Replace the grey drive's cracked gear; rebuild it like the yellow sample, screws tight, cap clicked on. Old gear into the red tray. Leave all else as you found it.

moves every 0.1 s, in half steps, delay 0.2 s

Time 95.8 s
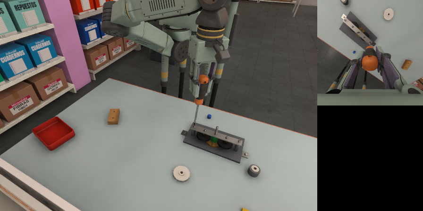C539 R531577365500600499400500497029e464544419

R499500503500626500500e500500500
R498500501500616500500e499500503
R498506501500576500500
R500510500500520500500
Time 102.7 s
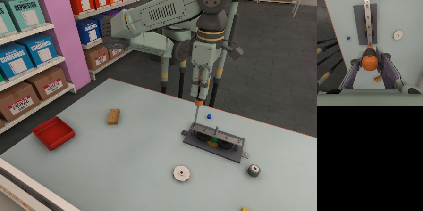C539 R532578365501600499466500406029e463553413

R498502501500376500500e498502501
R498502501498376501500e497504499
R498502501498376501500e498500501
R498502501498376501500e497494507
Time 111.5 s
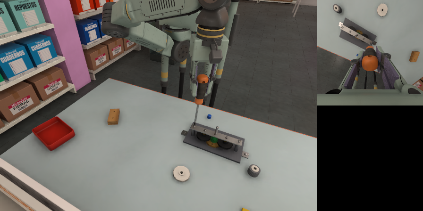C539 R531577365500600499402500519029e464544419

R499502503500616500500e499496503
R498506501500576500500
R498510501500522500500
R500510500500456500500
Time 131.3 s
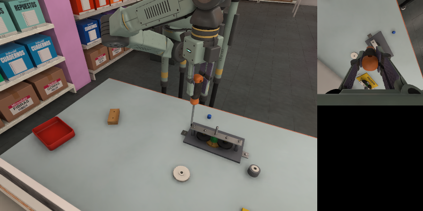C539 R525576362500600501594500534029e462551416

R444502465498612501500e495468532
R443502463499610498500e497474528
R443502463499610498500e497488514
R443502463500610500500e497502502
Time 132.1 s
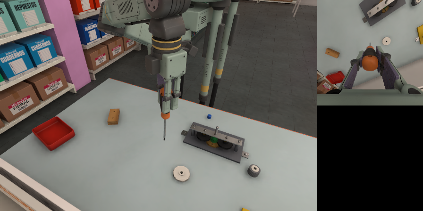C539 R501577347501600500534500406029e460544423

R431506471498608489500
R425504479493608485500e469518522
R426506488489608483500e456524538
R434512493486606483500e452526548
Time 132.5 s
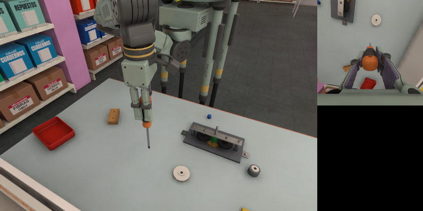C539 R487578341507600496457499410029e457546425

R442512499484602486500e454526554
R448512500481590489500e453538549
R451514501482562490500e458538546
R447520499481532493500e464536544
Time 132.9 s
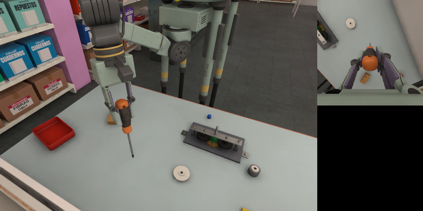C539 R474581340508597479408499460029e447553435

R435534495477512494500
R426546496473504491500
R435550499476500492500
R459546503482500495500e474542548
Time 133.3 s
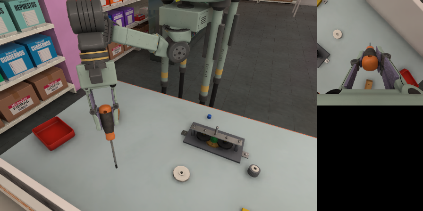C539 R461587339510592462403500474029e439563445

R482536502490500499500e487516532
R491530504e493510519
R494524513503500501500
R491522527511500502500
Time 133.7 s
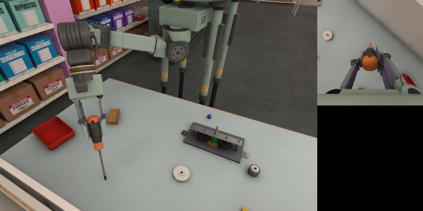C539 R455595340512588454403500474029e435569453

R489532538519500504500
R488540544523500506500
R489548545526500507500
R489552543526500507500
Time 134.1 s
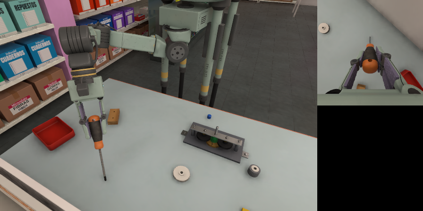C539 R453600346510592462403500474030e435569456

R492554539528500506500
R493556533528500506500
R494558528528500506500
R495558525525500505500
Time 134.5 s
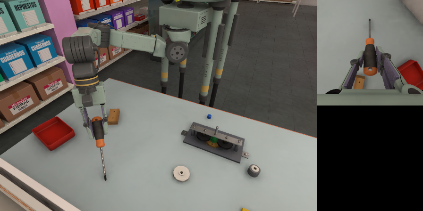C539 R451611354505597478403500475030e435568456

R494554520523500506500
R495550515522500508500
R497538507519500507500
R498528504515500505500
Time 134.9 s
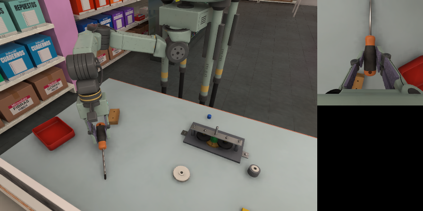C539 R450622358502600493403500474030e435569451

R498516501
hold
R500502500503502501500
hold
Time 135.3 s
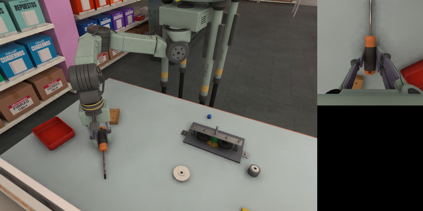C539 R450626359500600499404500474029e436570449

R500502500502502499516
hold
hold
R500498500501500502500
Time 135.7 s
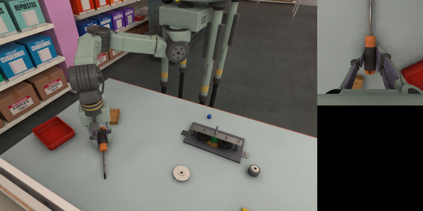C539 R450626359501600499403500474035e436570449

hold
hold
R500498500
R500486500
R500472500
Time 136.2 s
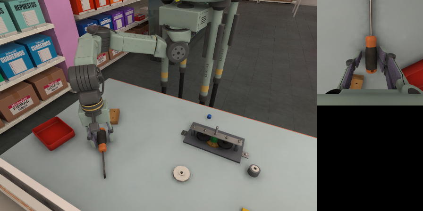C539 R450626359500600500403500474045e436569448

R500456500
R504448500500498500474
R520446501500494500500
R541454504500488500500
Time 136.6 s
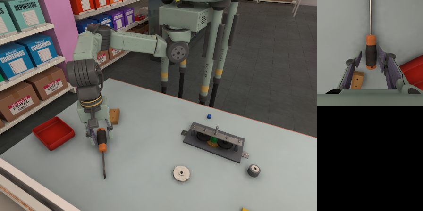C539 R450619359500600500403500474045e437566448

R573462505500478500500
R598472508500470500500
R610482508500468500500
R614488510500466500500
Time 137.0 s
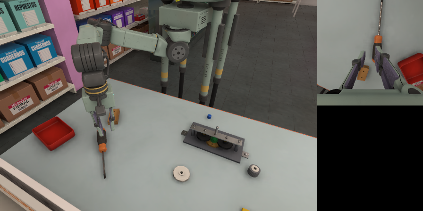C539 R461610360500600499407499464019e439561447

R611492509502466499500
R614492510502466499500
R612492508500466500500
R612492508499466498500
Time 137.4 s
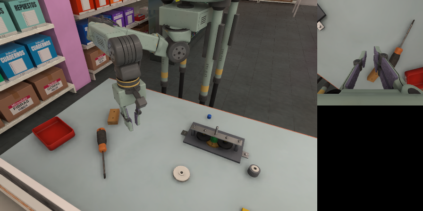C539 R484608362499600500418499442019e442559440

R611494509501466497500
R611496509502466499500
R612502508502466499500
R608508509500468500500
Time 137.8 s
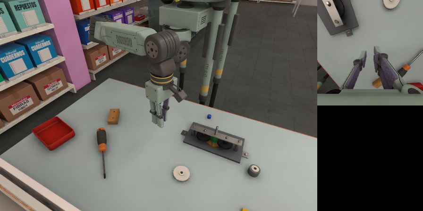C539 R507606364500600499435499424019e448557429

R583520506499476498500
R555530505499484498500
R527534502501492497500
R510532501
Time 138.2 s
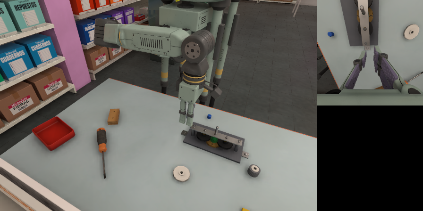C539 R527609366499600499452499412019e455557419

R500520500
hold
hold
R500500500500500500488
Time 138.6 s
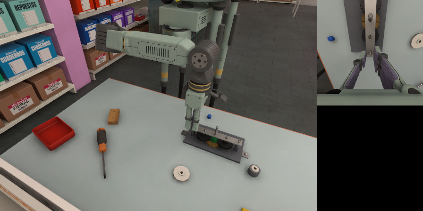C539 R530614366500600500454500411019e455559418

hold
hold
hold
hold
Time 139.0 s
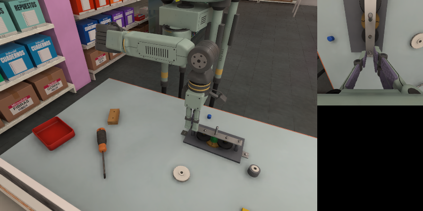C539 R530614366500600500454500411012e455559418

hold
R500500500500500500497
hold
hold
hold
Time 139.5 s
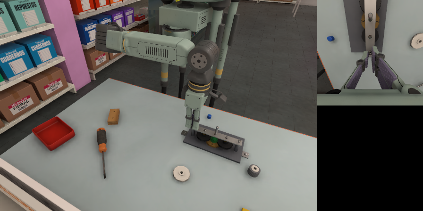C539 R529614366500600500454500411008e455559418

hold
R500494500
R500488500
R500478500
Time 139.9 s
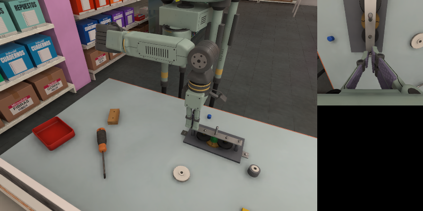C539 R530614366500600500454500411007e455559418

R496470500
R479464509
R459464517
R429474529
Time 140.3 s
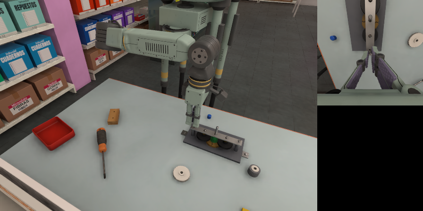C539 R529609366500600500454500411007e455557420

R405486537
R391496544
R392502543e446530590
R394506542e454534587
